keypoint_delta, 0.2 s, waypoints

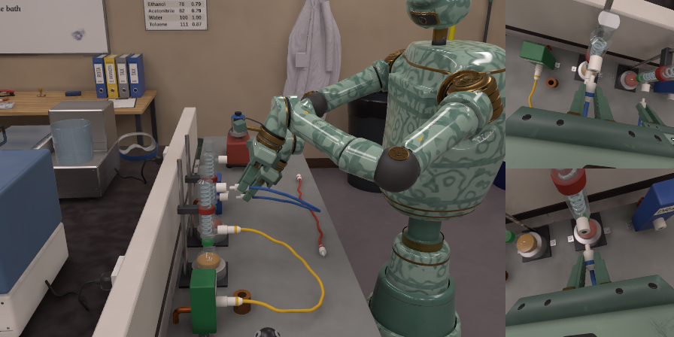R -18 569 1248, -60 80 -1, -4 -2 100, 16. L -26 449 1048, -49 87 -2, -4 0 100, 16. Base. Camera 711, 0 36 93, 100 0 0

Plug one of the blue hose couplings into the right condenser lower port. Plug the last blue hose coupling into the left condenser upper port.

R500500500500499516501500484 L489499499499501484498501517 B500499500
